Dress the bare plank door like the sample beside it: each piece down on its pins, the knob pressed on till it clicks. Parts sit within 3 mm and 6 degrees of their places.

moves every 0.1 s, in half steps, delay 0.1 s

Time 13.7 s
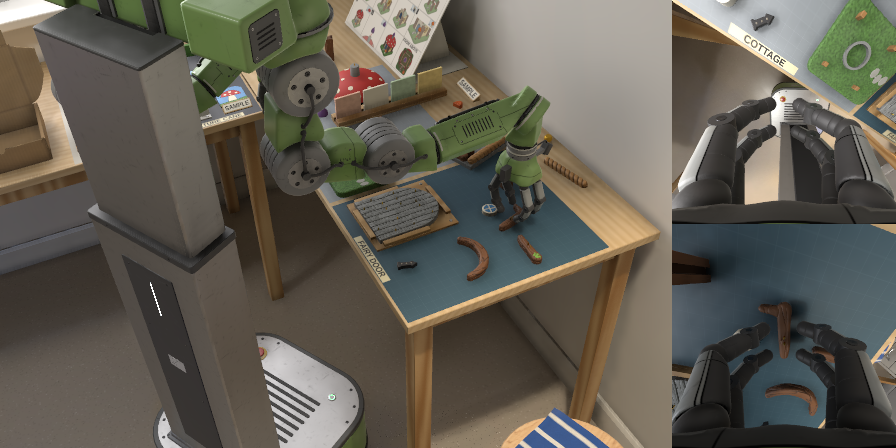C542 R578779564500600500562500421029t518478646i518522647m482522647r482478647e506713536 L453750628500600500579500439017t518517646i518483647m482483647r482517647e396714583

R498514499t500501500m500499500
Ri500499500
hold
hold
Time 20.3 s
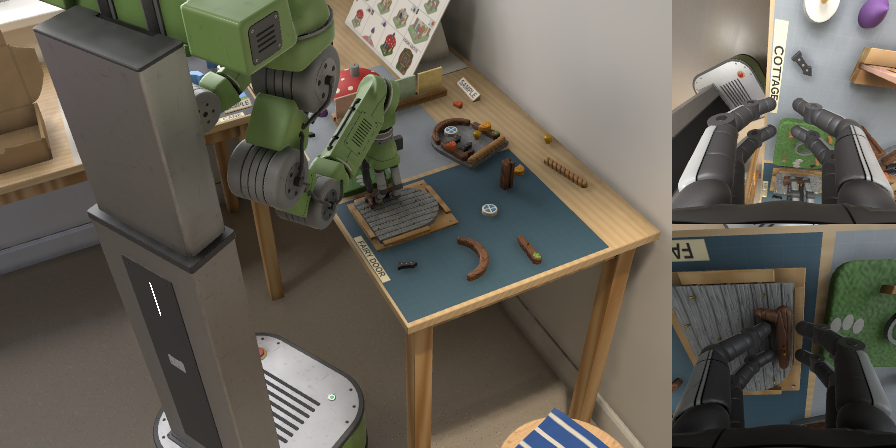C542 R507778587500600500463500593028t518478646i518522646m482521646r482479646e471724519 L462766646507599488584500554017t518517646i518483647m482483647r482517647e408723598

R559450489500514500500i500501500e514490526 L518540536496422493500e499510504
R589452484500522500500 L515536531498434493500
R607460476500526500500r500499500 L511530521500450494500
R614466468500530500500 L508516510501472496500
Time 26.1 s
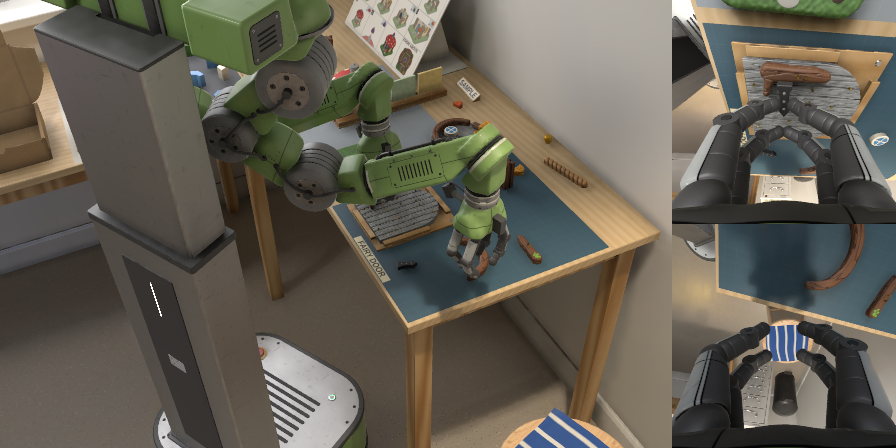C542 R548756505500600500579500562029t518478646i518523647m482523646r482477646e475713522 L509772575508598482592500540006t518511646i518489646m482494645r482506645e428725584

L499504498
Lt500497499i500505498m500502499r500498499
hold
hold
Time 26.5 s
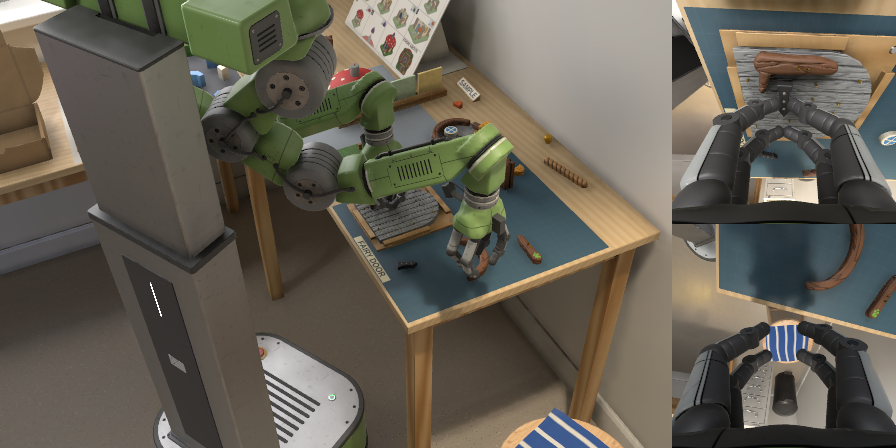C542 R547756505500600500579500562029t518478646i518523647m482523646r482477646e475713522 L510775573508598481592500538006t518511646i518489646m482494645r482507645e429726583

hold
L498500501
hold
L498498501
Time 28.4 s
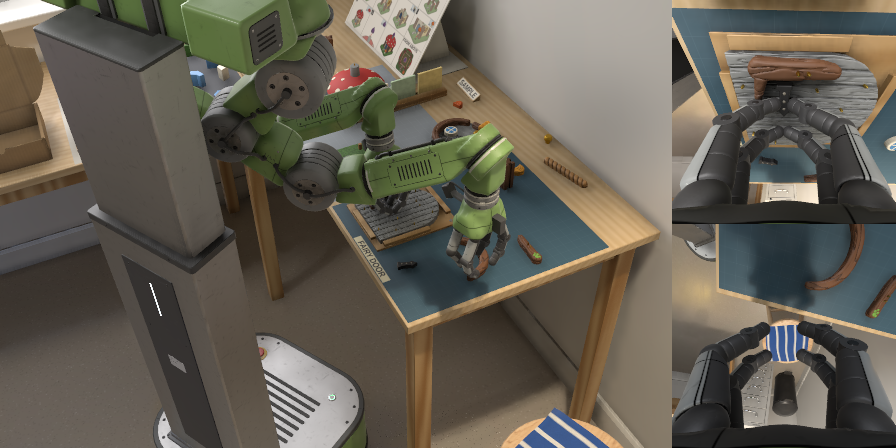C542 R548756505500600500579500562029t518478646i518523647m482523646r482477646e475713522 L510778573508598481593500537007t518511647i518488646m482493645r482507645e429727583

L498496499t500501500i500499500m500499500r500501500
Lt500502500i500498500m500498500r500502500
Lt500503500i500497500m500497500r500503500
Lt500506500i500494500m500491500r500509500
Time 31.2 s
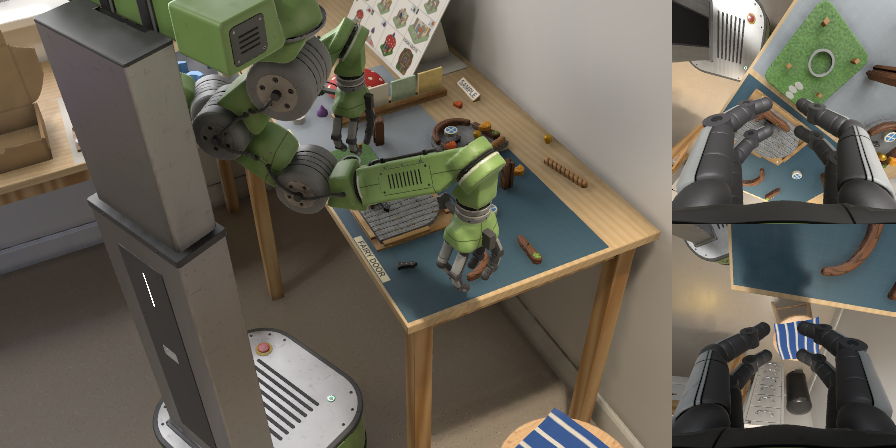C542 R541756494500600500586500551029t518478646i518523647m482523646r482477646e471713520 L496753598500600500552500586026t518521647i518479647m482479646r482521646e424717593

B510514439
B511515434
B512516429
B513517425
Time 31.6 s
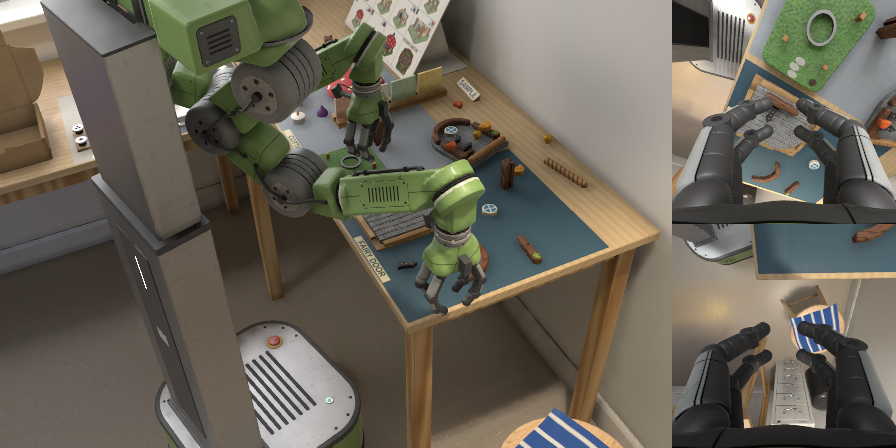C542 R529756479500600500594500534029t518478646i518523647m482523646r482477646e464713518 L504753590500600500567500574026t518521647i518479647m482479646r482521646e433717599

B514518422
B514518419
B514518418
B514518417
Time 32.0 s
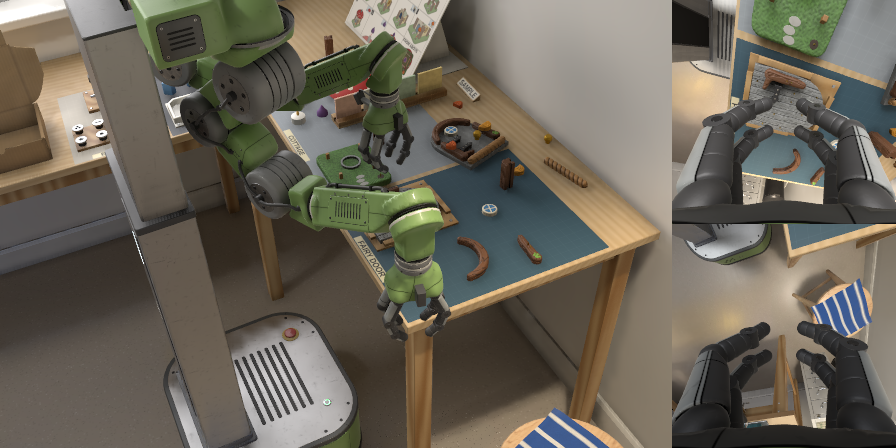C542 R510756465500600500599500511029t518478646i518523647m482523646r482477646e457713518 L512753578500600500583500556026t518521647i518479647m482479646r482521646e446717604

B515519417
B514519417
B514518418
B514517421
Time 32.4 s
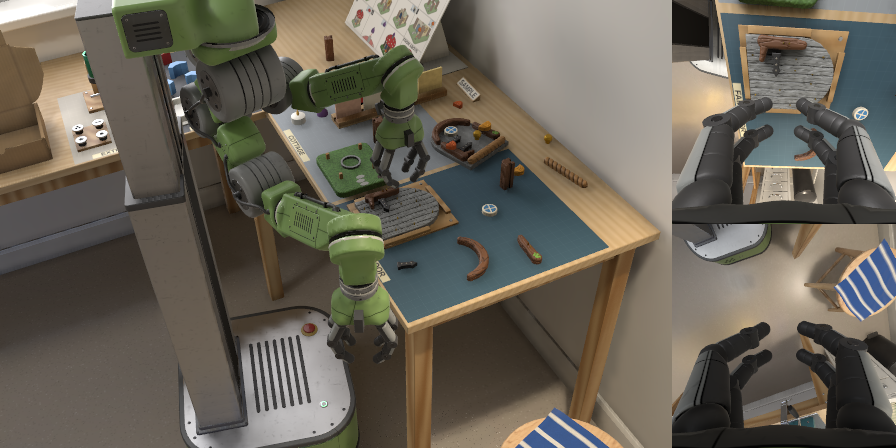C542 R490756456500600500599500489029t518478646i518523647m482523646r482477646e451713519 L517753566500600500593500537026t518521647i518479647m482479646r482521646e457717606

B513517424
B512516427
B512515432
B511514437
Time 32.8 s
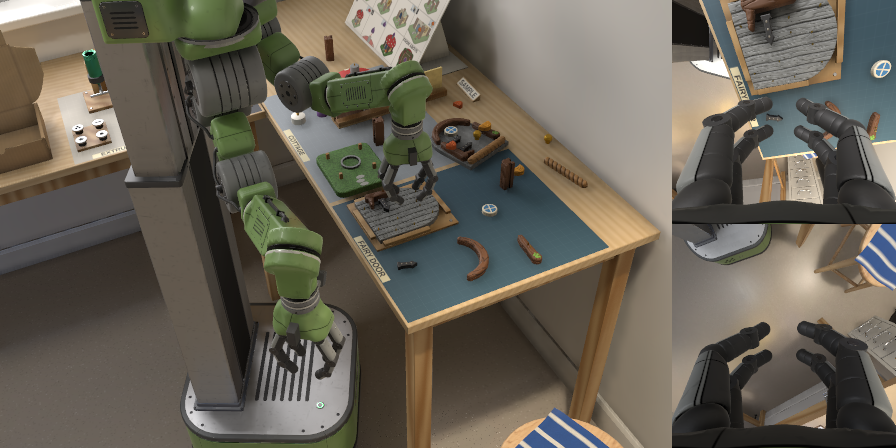C542 R468756451500600500594500466029t518478646i518523647m482523646r482477646e444713522 L520753552500600500599500514026t518521647i518479647m482479646r482521646e470717605

B509513442
B508512448
B508511455
B506509463
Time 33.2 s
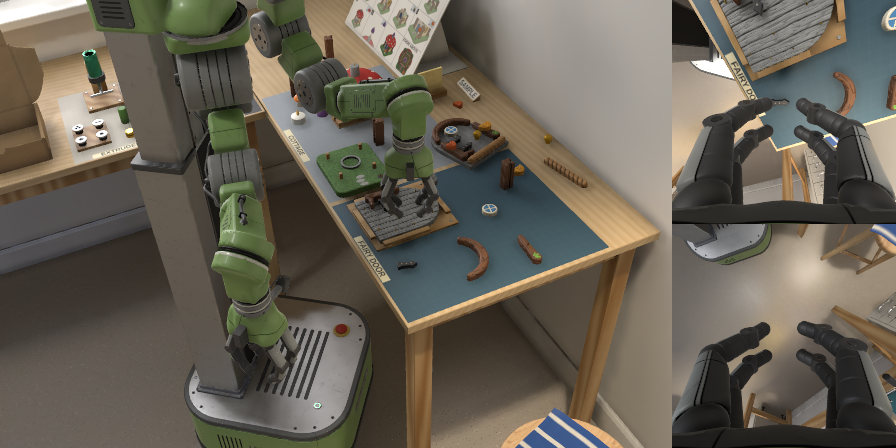C542 R450756451500600500586500450029t518478646i518523647m482523646r482477646e439713525 L519753541500600500600500497026t518521647i518479647m482479646r482521646e479717602

B505507470
B504505478
B503503485
hold
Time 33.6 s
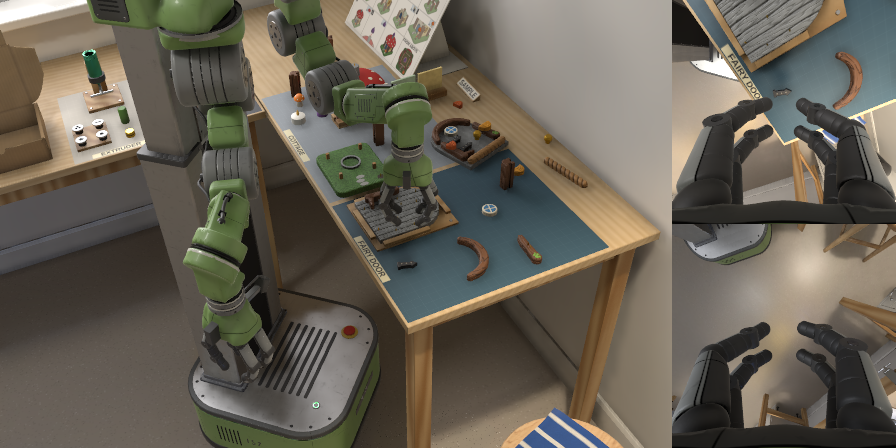C542 R441756453500600500581500441029t518478646i518523647m482523646r482477646e437713527 L518753536500600500599500487026t518521647i518479647m482479646r482521646e485717600

hold
hold
hold
hold
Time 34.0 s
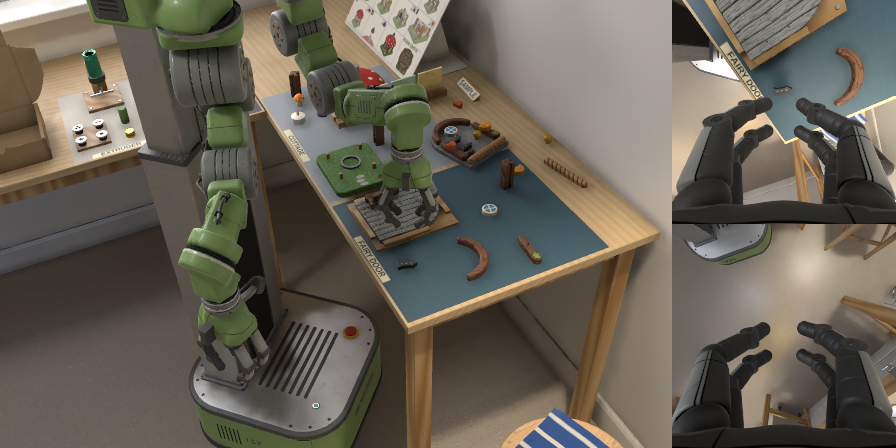C542 R440756453500600500581500441029t518478646i518523647m482523646r482477646e437713527 L518753535500600500599500486026t518521647i518479647m482479646r482521646e485717600

L528506520500496500500
Re500502500 L558512540500490500500e510494517
L577518553500482500500
L584522557500476500500
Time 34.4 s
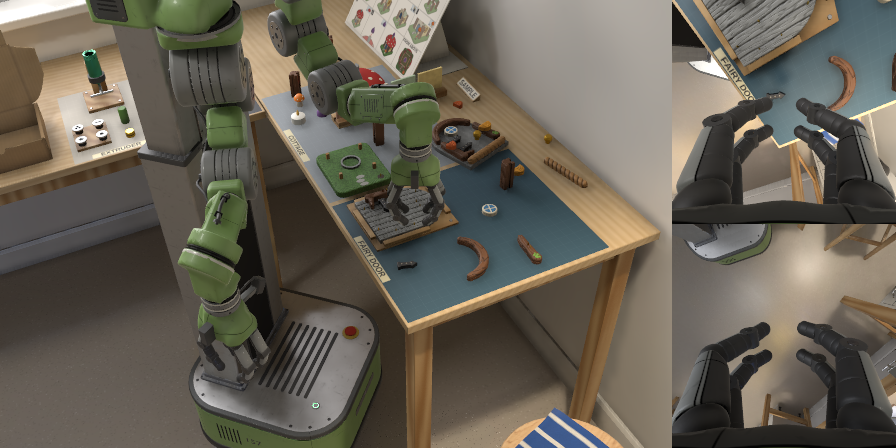C542 R440756453500600500581500441029t518478646i518523647m482523646r482477646e437714527 L526754540500600500600500491026t518521647i518479647m482479646r482521646e487716602

L588522560500472500500
L589520563500468500500
L589518563501466498500
L588518560501466498500
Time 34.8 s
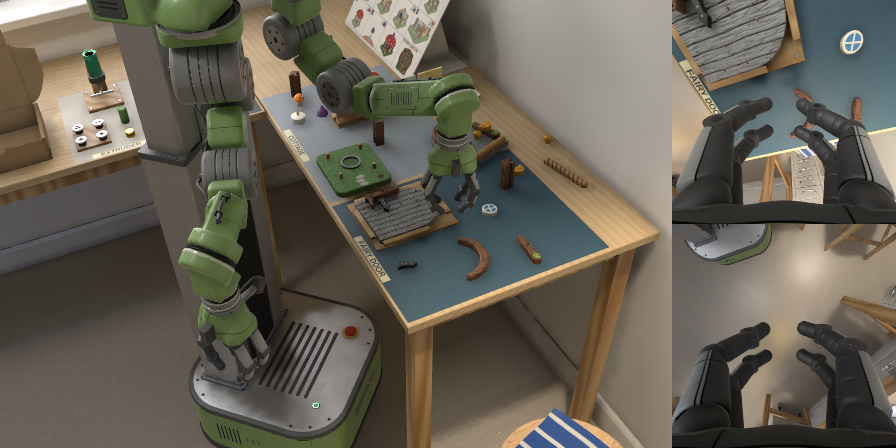C542 R440756453500600500581500441029t518478646i518523647m482523646r482477646e437714527 L543759551499600500599501510026t518521647i518479647m482479646r482521646e491718604

L588518560501466498500
L587518562501468498500
L587516564501472498500
L587518564501474498500
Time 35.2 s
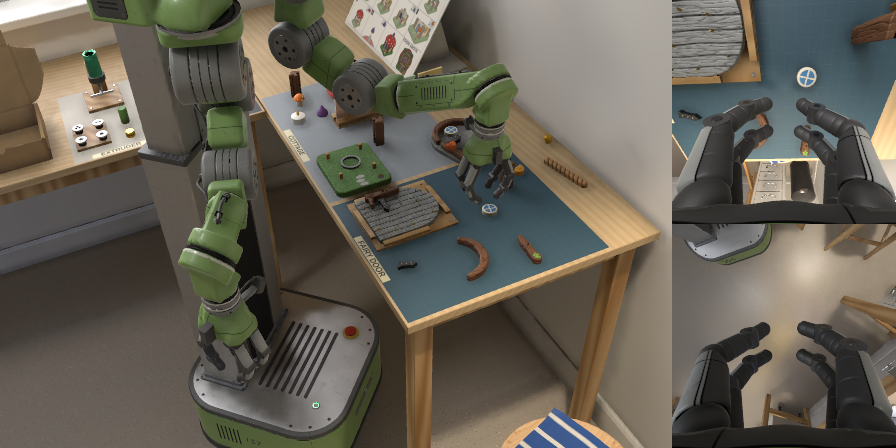C542 R440756453500600500581500441029t518478646i518523647m482523646r482477646e437714527 L562763564499600500594501535026t518521647i518479647m482479646r482521646e500720605

L587518564501478498500
L584518565501482498500
L582520567501486496500
L579520568501490496500
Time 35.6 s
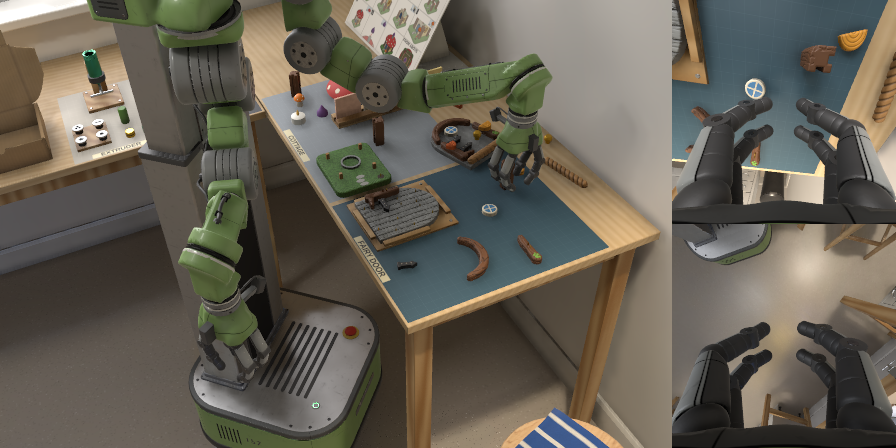C542 R440756453500600500581500441029t518478646i518523647m482523646r482477646e437714527 L581767578499600500587501550026t518521647i518479647m482479646r482521646e512720606

L578520572501494498500
L575520576501496498500
L570520578
L564520579
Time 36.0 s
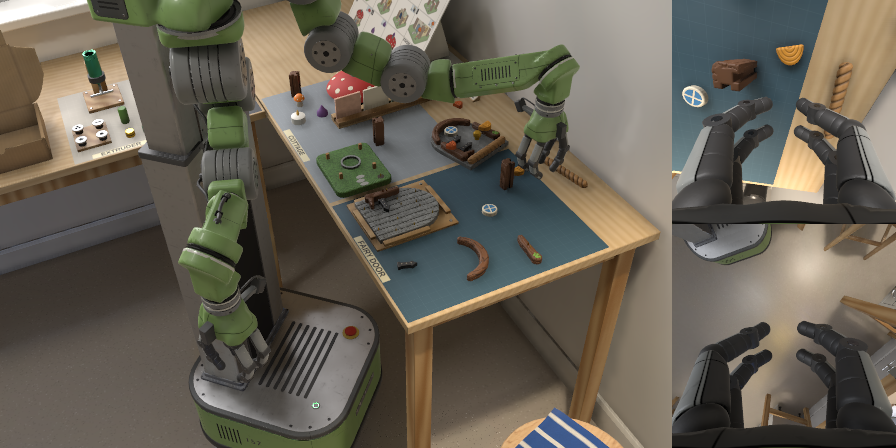C542 R440756453500600500581500441029t518478646i518523647m482523646r482477646e437714527 L599772594499600500584501555026t518521647i518479647m482479646r482521646e524717610

L551518567
L532514552
L516508527
L504500507
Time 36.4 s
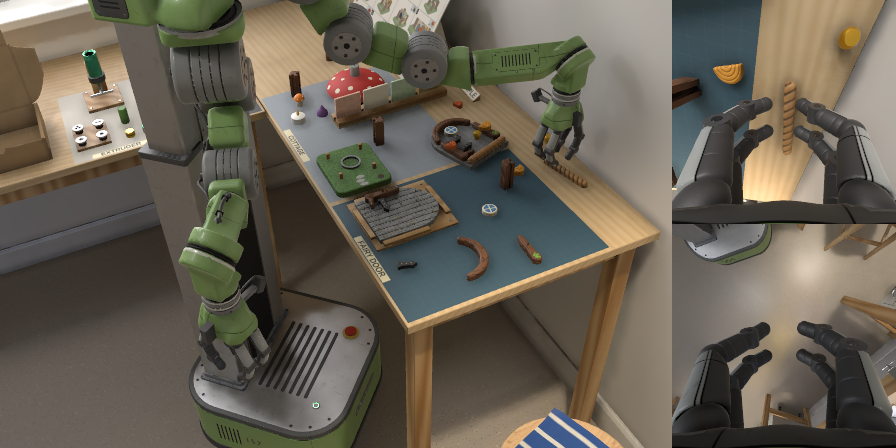C542 R440756453500600500581500441029t518478646i518523647m482523646r482477646e437714527 L610777609499600500583501555026t518521647i518479647m482479646r482521646e534712616

hold
hold
hold
hold
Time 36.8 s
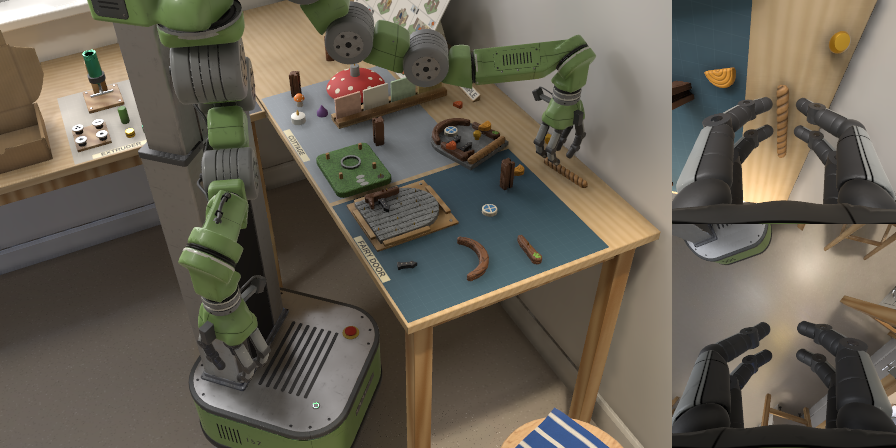C542 R440756453500600500581500441029t518478646i518523647m482523646r482477646e437714527 L611777609500600500584500555026t518521647i518479647m482479646r482521646e534712616

hold
L496498499
hold
hold
hold
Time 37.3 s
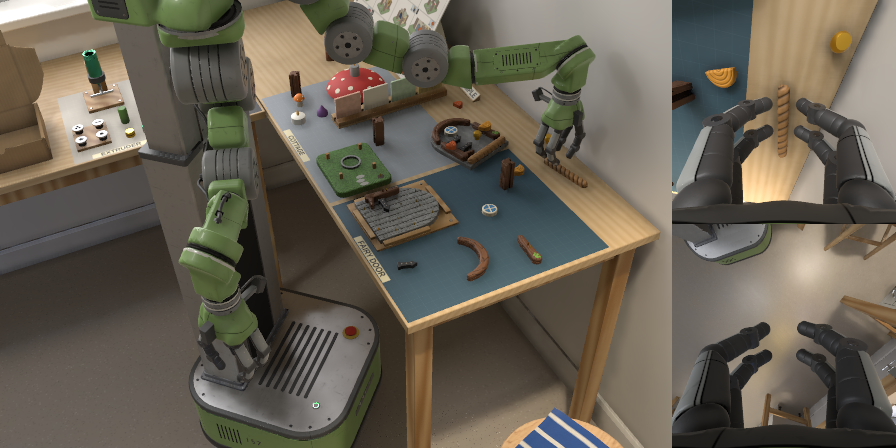C542 R440756453500600500581500441029t518478646i518523647m482523646r482477646e437714527 L611777609500600500584500555026t518521647i518479647m482479646r482521646e534712616

L502508494
L503518490
L500524492
L499526498
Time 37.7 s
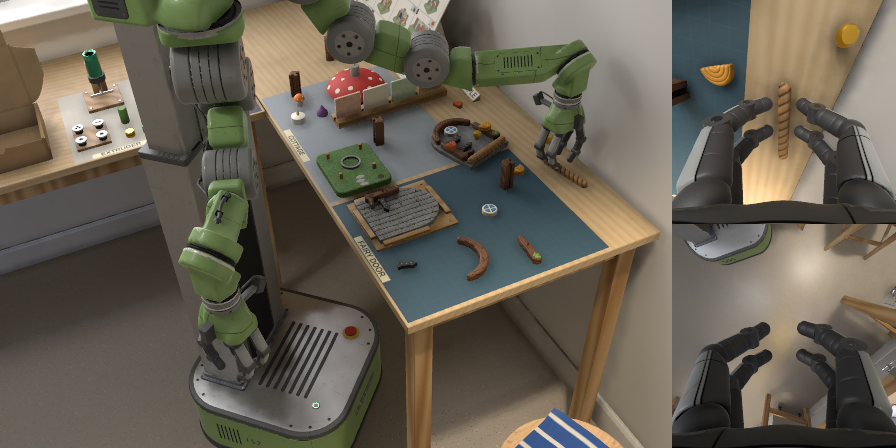C542 R440756453500600500581500441029t518478646i518523647m482523646r482477646e437714527 L611780608500600500584500555026t518521647i518479647m482479646r482521646e534712615

L498522499
L499516502
hold
L498502501
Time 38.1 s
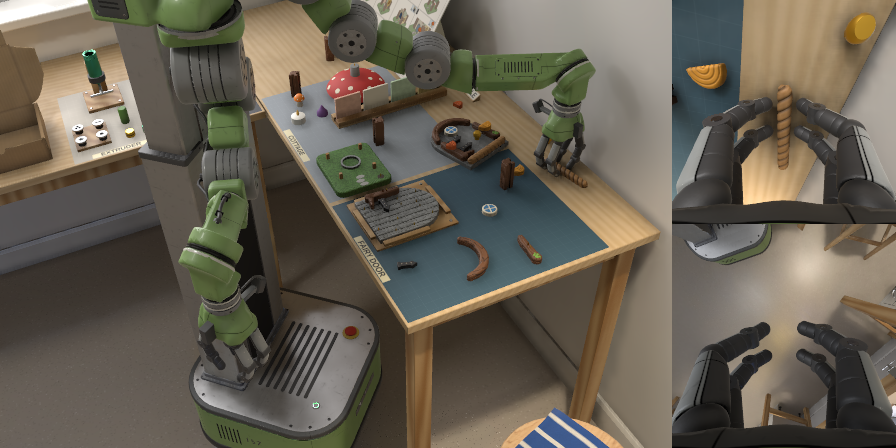C542 R440756453500600500581500441029t518478646i518523647m482523646r482477646e437714527 L611784608500600500584500555026t518521647i518479646m482479646r482520646e535713615

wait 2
Lt500495500i500504500m500504500r500496500
hold
Lt500495500i500505500m500504500r500496500
Lt500495500i500505500m500504500r500496500
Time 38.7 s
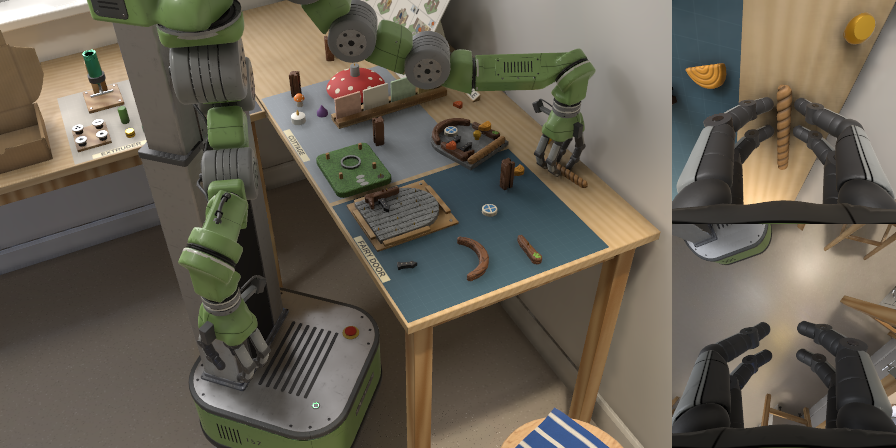C542 R440756453500600500581500441029t518478646i518523647m482523646r482477646e437714527 L611784608500600500584500555020t518518647i518481646m482481646r482518646e535713615

Lt500495500i500505500m500504500r500496500
Li500505500m500504500r500496500
Lt500498499i500502499m500501499r500499499
Lt500495497i500507497m500506497r500494497
Lt500491496i500512495m500511495r500489495
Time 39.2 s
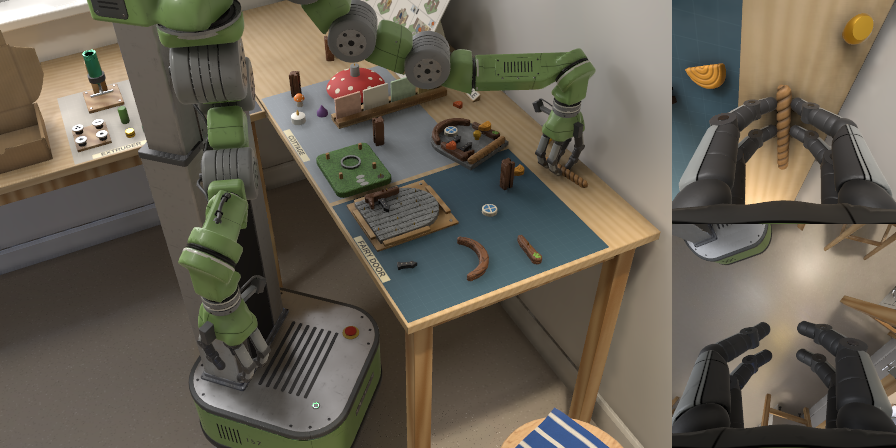C542 R440756453500600500581500441029t518478646i518523647m482523646r482477646e437714527 L611784608500600501584499555014t518515647i518485647m482484647r482515647e535713615

Lt500490496i500514495m500513495r500487495
L498494499
L496482499
L490470483498514499500
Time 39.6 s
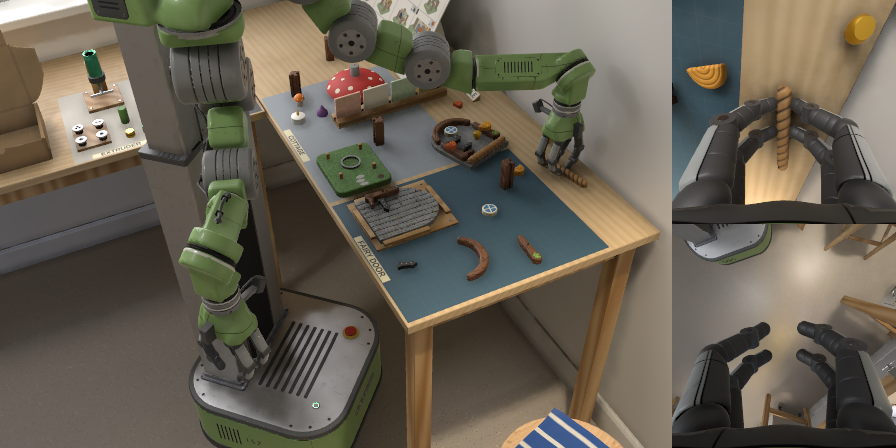C542 R440756453500600500581500441029t518478646i518523647m482523646r482477646e437714527 L611783608500600500584500555012t518514646i518486646m482486646r482514646e535713615

L477468455498540499500
L459470427500562500500
L445474411500578500500
L431480408500586500500
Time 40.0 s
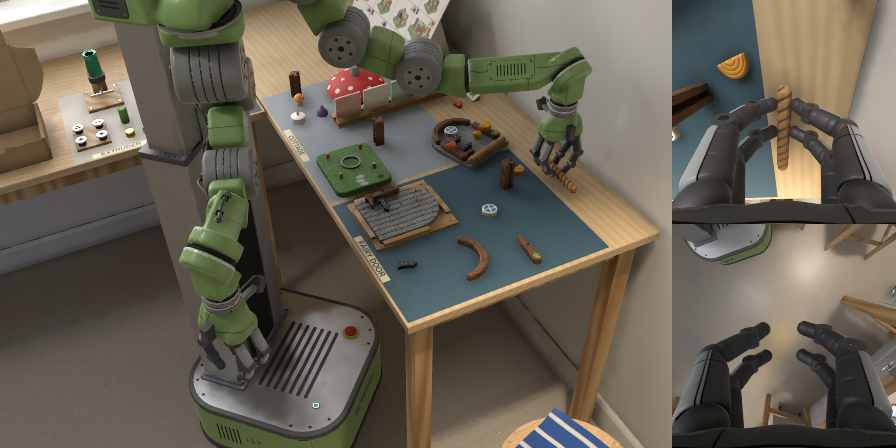C542 R440756453500600500581500441029t518478646i518523647m482523646r482477646e437714527 L605777596500600500597500524012t518514646i518486646m482486646r482514646e530714612

L421484413499586502500
L410488425499586502500
L401490435499588502500
L392492447499588502500
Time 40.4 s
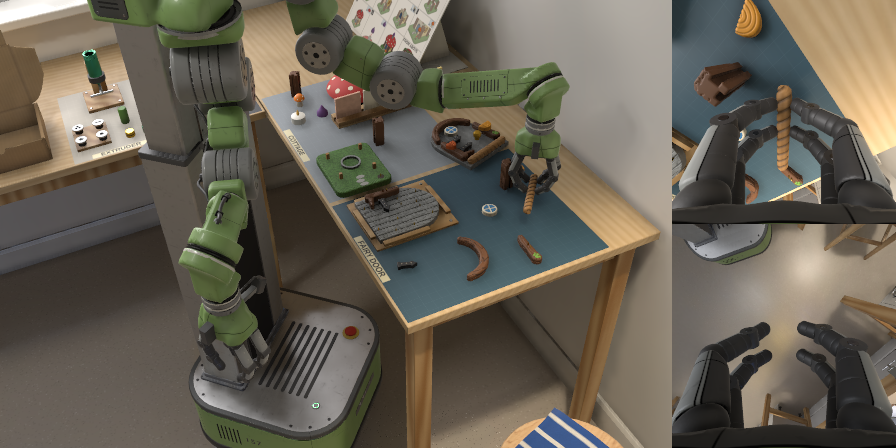C542 R440756453500600500581500441029t518478646i518523647m482523646r482477646e437714527 L587774578500600500592500460012t518514646i518486646m482486646r482514646e517718606

L389492458499586502500
L384492470499586502500
L382492475499586502500
L385494482499586502500
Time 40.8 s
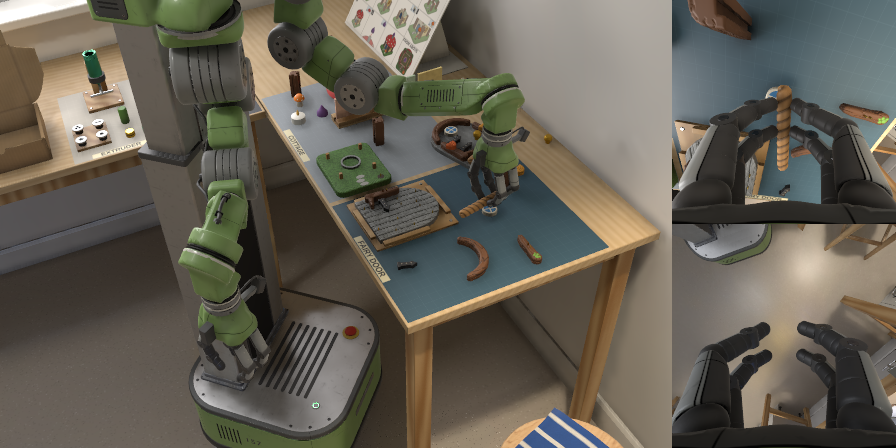C542 R440756453500600500581500441029t518478646i518523647m482523646r482477646e437714527 L563772570501600500549500413012t518514646i518486646m482486646r482514646e499721607

L386494485499588502500
L386496487499588502500
L389498490499586502500
L391500490501586502500
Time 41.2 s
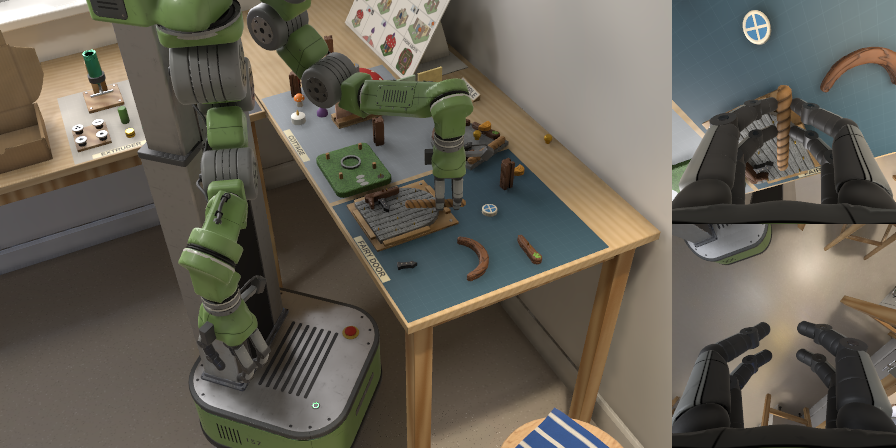C542 R440756453500600500581500441029t518478646i518523647m482523646r482477646e437714527 L536771566501600500477500403012t518514646i518486646m482486646r482514646e479721617

L393502491501586502500
L395506491499588502500
L397512492499588502500
L407518492499576502500e481504541
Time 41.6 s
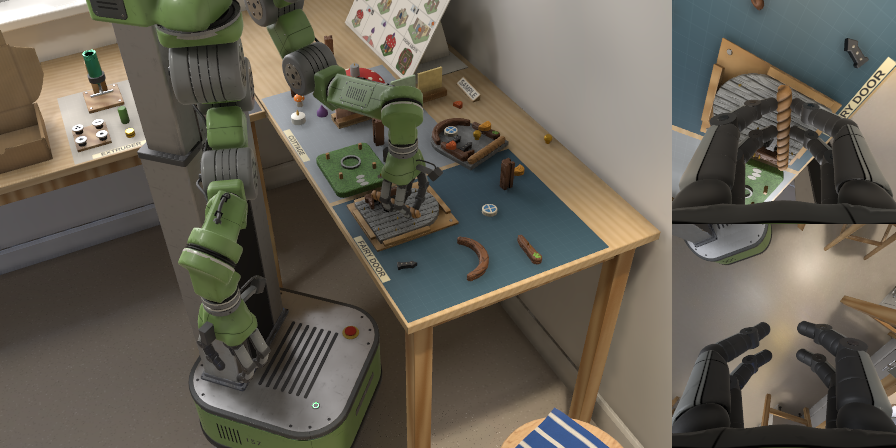C542 R440756453500600500581500441029t518478646i518523647m482523646r482477646e437714527 L516771564501600500428501430012t518514646i518486646m482486646r482514646e471719624

L429526496499560502500e492516529
L455524499499538502500
L482512499499516502500
Le503506497
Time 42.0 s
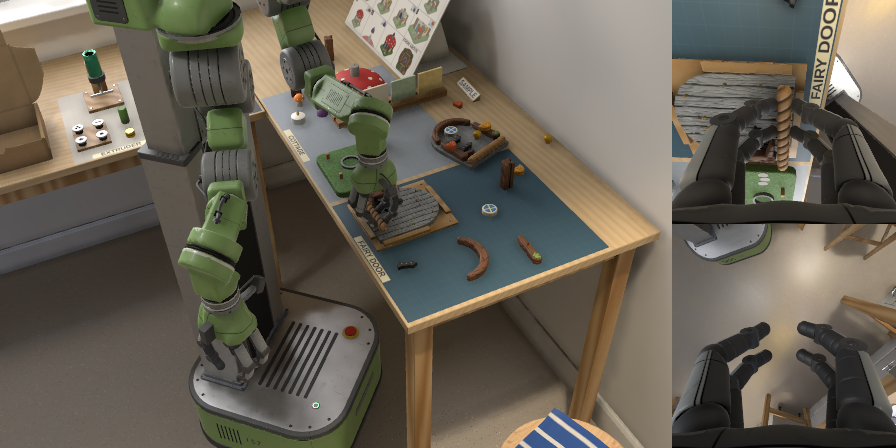C542 R440756453500600500581500441029t518478646i518523647m482523646r482477646e437714527 L502776563501600500407501463012t518514646i518486646m482486646r482514646e469721632

L500500500
L499498502499500502500
L499500502
hold
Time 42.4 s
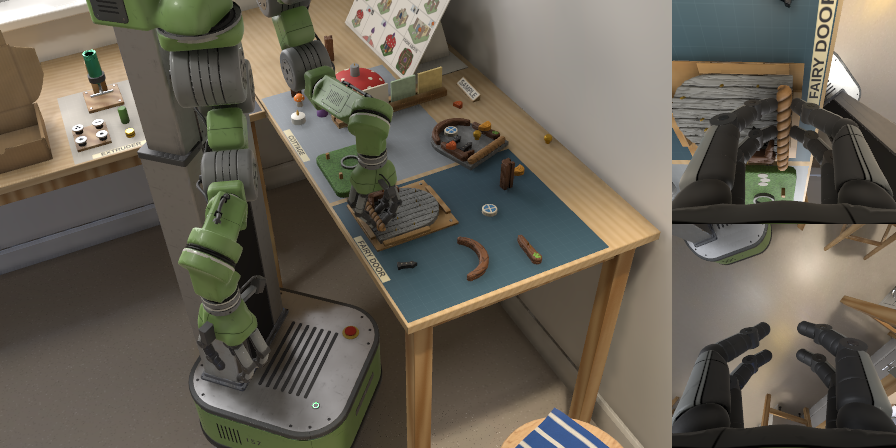C542 R440756453500600500581500441029t518478646i518523647m482523646r482477646e437714527 L502776563500600500407500463012t518514646i518486646m482486646r482514646e469721631

L500502500
L500506500
L500510500
L500512500
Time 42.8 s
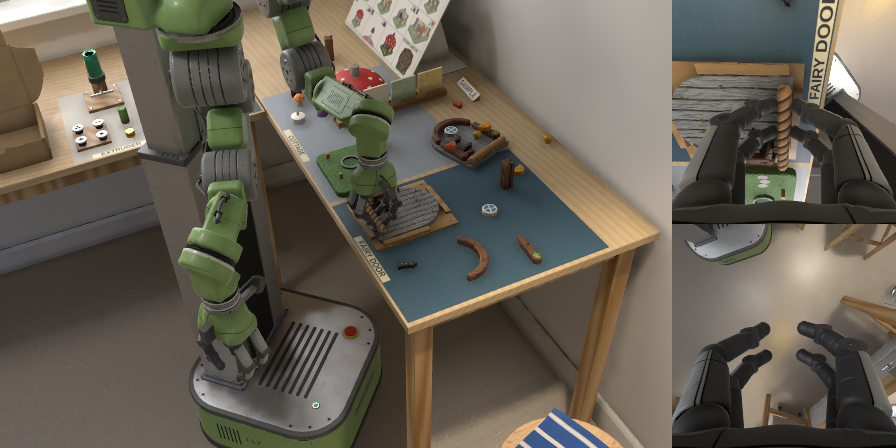C542 R440756453500600500581500441029t518478646i518523647m482523646r482477646e437714527 L502777562500600500407500463012t518514646i518486646m482486646r482514646e469721631

L500510500
L499510502
L499510502
L499508502
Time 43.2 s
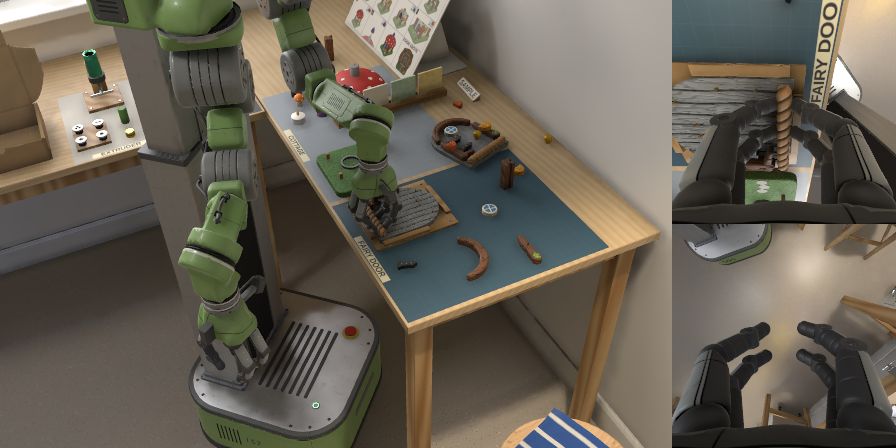C542 R440756453500600500581500441029t518478646i518523647m482523646r482477646e437714527 L502779562500600500407500463012t518514646i518486646m482486646r482514646e469722631

hold
hold
L499498502t500494498i500508497m500507498r500493498
L499496502t500499500i500502500m500501500r500499500
Lt500501500i500499500m500499500r500501500
